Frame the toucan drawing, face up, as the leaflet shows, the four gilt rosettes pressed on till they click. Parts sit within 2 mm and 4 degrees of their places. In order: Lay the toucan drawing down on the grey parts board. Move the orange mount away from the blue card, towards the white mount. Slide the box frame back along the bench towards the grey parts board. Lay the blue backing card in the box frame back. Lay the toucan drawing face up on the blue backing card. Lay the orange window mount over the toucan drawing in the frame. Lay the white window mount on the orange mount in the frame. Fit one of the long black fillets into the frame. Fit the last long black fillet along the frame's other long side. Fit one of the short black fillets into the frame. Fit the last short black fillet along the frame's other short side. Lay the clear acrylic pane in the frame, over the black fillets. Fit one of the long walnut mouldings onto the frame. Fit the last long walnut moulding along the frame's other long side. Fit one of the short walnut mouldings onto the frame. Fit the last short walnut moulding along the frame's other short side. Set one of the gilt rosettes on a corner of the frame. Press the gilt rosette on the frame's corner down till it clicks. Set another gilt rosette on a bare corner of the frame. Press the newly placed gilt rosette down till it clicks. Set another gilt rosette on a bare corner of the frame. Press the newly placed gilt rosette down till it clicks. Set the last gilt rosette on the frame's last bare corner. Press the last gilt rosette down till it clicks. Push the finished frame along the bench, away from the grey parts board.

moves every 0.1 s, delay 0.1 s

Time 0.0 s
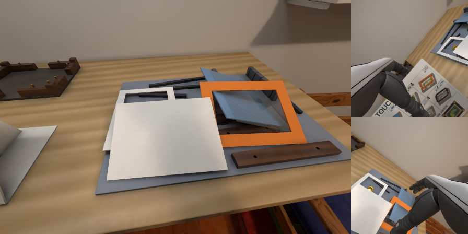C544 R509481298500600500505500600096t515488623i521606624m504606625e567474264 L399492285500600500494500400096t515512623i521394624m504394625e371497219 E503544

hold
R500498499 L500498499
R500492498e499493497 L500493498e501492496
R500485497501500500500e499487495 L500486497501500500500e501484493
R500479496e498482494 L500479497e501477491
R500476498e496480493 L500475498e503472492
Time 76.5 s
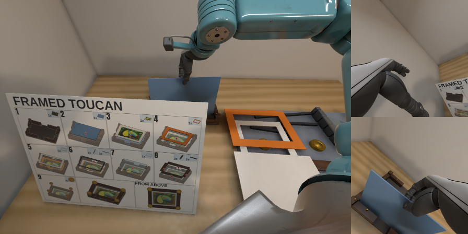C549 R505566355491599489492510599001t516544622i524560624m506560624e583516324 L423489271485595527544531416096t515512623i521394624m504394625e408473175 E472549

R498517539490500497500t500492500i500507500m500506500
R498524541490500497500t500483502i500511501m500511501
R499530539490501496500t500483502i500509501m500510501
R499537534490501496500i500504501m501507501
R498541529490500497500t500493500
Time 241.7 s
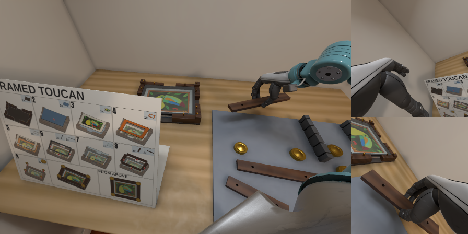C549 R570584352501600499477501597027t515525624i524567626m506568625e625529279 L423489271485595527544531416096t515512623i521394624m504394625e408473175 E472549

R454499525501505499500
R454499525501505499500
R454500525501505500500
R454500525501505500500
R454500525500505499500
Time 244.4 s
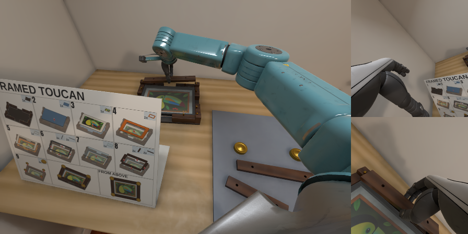C549 R490591396505600500507500600027t514525624i524567626m507568625e549543333 L423489271485595527544531416096t515512623i521394624m504394625e408473175 E472549

hold
hold
hold
R500502501501502501500
R499504501501503502500
R499506500
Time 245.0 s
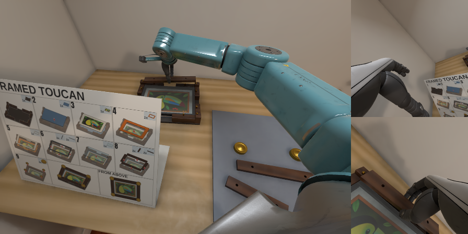C549 R490592396504600500510499599027t514525624i524567626m507568625e549543333 L423489271485595527544531416096t515512623i521394624m504394625e408473175 E472549

R500505500
R499504500500500502500
R499503500500500503500
R500503500501500503500
R501503500501500503500
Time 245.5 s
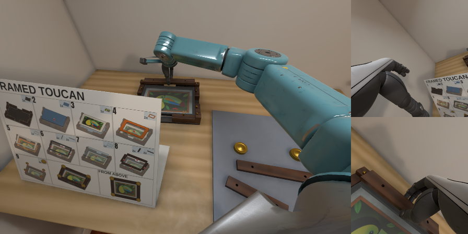C549 R489595396500600501510499599027t514525624i524567626m507568625e550545333 L423489271485595527544531416096t515512623i521394624m504394625e408473175 E472549

R501504500500500502500
R501504500
R500504500t503516496i498490497
R500504500
R500504500
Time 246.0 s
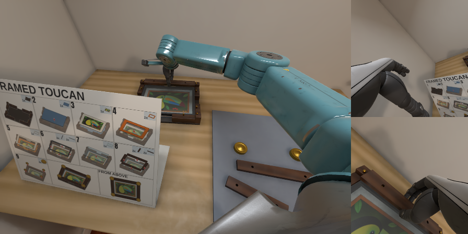C549 R490597396499600501510499599027t515525624i524567626m507568625e551546333 L423489271485595527544531416096t515512623i521394624m504394625e408473175 E472549

R500504500
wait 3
Rt501508498i500495499m500497499
Rt500499500i500499500m500499500
Ri500501500m500501500
Rt500499500i499502500m500502500
Rt500499500i500502500m500503500
Rt500498500i500503500m500503500
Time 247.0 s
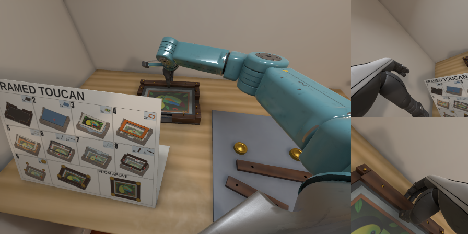C549 R490598396499600501510499599031t514523624i523569626m507570625e551547333 L423489271485595527544531416096t515512623i521394624m504394625e408473175 E472549

Rt501494500i500507500m500505500
Rt501495500
hold
Rt500499500i500501500
R500497500
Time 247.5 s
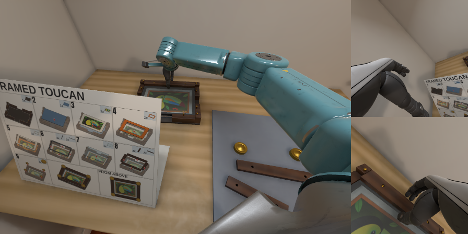C549 R490598396499600501510499599042t515518624i523576626m507575625e551547333 L423489271485595527544531416096t515512623i521394624m504394625e408473175 E472549

R501493499
R503488496500497500500
R506484493500493500500e517490502
R511484488500489500500
R515490483500485500500
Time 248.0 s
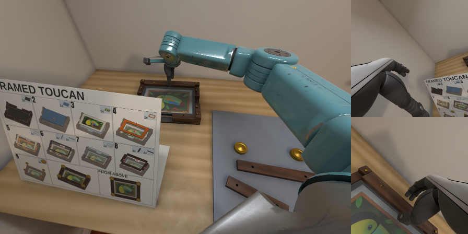C549 R492591393499600501501499600042t515518624i523575626m507575625e558543333 L423489271486595527544531416096t515512623i521394624m504394625e408473175 E472549

R517494479500483500500
R519496478499481500500
R519496477499481500500
R519497477499481500500
R519497477499481500500
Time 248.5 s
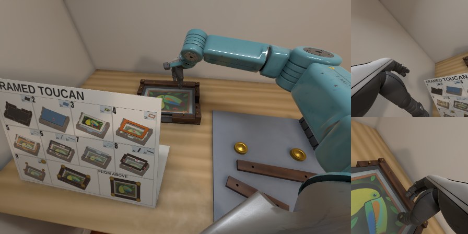C549 R501589382498600501472499596042t515518624i523575626m507575625e574542330 L423489271486595527544531416096t515512623i521394624m504394625e408473175 E472549

R519496478499481500500
R518496478500481500500
R518497478500480500500
R519497478499480500500
R519497478499481500500
